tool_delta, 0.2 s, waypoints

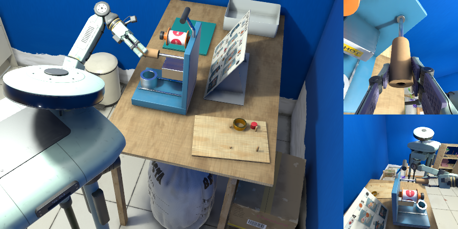R -103 913 1235, 70 40 -59, -17 -70 -69, 36. Base. Camera 1196, 2 72 69, 100 -2 0

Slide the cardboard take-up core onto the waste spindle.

R503500504500500500495
